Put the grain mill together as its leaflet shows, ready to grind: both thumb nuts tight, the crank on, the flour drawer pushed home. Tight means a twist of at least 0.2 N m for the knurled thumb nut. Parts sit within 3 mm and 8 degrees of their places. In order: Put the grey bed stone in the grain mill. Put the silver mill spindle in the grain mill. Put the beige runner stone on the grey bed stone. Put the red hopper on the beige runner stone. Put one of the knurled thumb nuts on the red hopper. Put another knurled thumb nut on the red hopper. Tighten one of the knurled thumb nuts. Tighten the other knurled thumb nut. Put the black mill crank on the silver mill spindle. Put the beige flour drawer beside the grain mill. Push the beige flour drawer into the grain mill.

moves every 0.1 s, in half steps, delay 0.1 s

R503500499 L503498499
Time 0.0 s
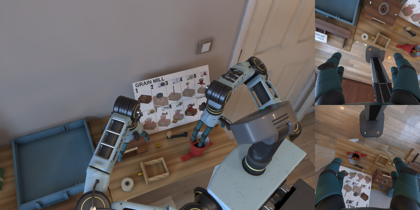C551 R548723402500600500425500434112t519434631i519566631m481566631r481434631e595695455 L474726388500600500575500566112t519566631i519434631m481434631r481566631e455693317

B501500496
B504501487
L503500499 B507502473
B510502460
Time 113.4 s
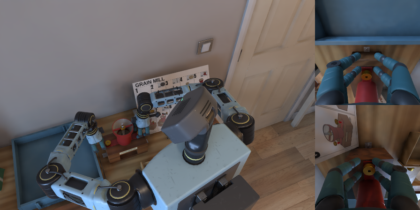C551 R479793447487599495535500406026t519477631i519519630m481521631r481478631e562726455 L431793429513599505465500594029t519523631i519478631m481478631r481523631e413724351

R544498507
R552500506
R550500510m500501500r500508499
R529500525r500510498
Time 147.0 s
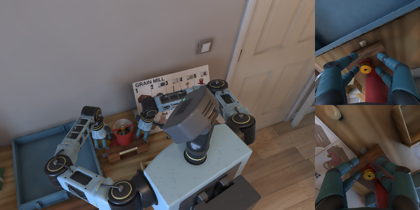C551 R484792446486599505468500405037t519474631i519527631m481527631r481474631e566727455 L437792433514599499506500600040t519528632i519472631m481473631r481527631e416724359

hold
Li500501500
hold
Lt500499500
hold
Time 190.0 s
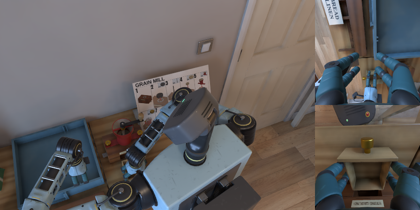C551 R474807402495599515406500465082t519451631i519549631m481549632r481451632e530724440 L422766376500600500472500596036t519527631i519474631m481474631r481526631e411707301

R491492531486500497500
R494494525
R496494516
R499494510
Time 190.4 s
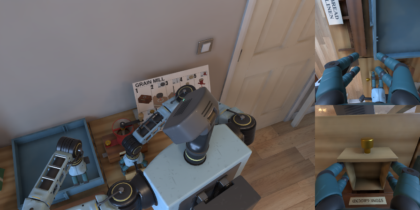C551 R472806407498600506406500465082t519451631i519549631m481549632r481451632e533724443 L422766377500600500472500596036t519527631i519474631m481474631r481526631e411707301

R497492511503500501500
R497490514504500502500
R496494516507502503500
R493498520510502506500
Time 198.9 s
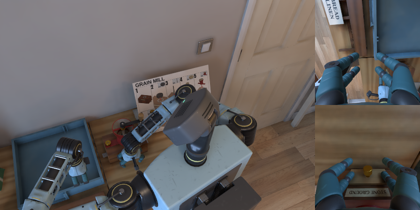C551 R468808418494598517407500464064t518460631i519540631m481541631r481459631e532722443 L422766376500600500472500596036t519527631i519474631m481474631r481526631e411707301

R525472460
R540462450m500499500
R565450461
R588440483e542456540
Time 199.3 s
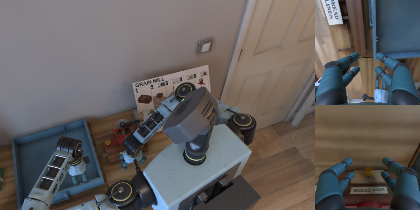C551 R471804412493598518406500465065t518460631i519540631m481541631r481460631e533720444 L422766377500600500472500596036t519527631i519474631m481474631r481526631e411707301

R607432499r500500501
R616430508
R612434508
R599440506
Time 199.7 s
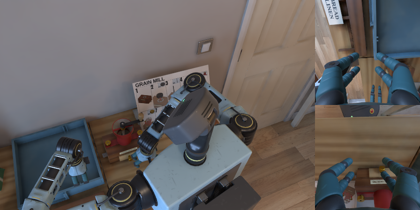C551 R488793410492598518406499465065t518459631i519540631m481540631r481459631e543712452 L422766377500600500472500596036t519527631i519474631m481474631r481526631e411707301

R579452504
R559464502
R536480502
R517490501
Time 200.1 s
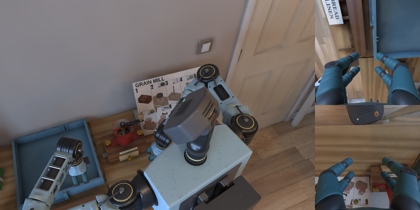C551 R503783411492598518406499465065t518459631i519540631m481540631r481459631e555706457 L422766376500600500472500596036t519527631i519474631m481474631r481526631e411707301

hold
hold
hold
hold
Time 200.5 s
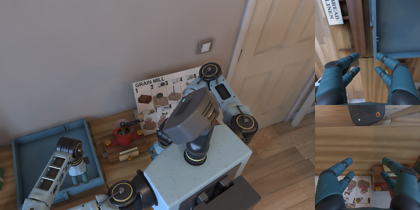C551 R505782411493598518406500465065t518459631i519540631m481540631r481459631e556705457 L422766377500600500472500596036t519527631i519474631m481474631r481526631e411707301

hold
hold
hold
hold
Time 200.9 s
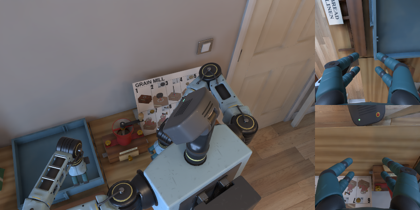C551 R505782411493598518406500465065t518459631i519540631m481540631r481459631e556705457 L422766377500600500472500596036t519527631i519474631m481474631r481526631e411707301

hold
hold
hold
hold
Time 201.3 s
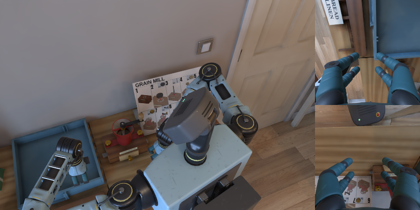C551 R505782411493598518406500465065t518459631i519540631m481540631r481459631e556705457 L422766377500600500472500596036t519527631i519474631m481474631r481526631e411707301

done
